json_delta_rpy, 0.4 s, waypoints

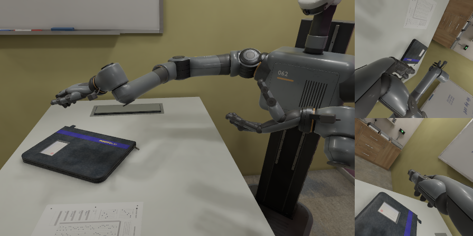R 672 -603 966, 10 -33 -94, 29 -90 34, 0, tips 67 95 79, 27 81 105, 6 85 110, -16 79 106. L 489 -62 1097, -2 -88 47, -29 46 84, 96, tips 17 13 122, 29 -106 123, 6 -107 125, -18 -107 121. Camera 1057 141 1349, -71 -53 -47, -61 79 2

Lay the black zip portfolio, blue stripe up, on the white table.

{"right": {"position": {"x": 0.0, "y": -0.1, "z": -0.2}, "thumb": {"thumb_x": 0.2, "thumb_y": 0.1, "thumb_z": -0.2}, "index": {"index_x": 0.2, "index_y": -0.2, "index_z": 0.0}, "middle": {"middle_x": 0.0, "middle_y": 0.1, "middle_z": -0.1}, "ring": {"ring_x": -0.1, "ring_y": -0.2, "ring_z": 0.0}}, "left": {"position": {"x": 35.4, "y": -34.5, "z": 38.1}, "rotation": {"roll": -20.5, "pitch": 33.4, "yaw": -11.6}, "middle": {"middle_x": 0.0, "middle_y": 0.1, "middle_z": 0.0}}}
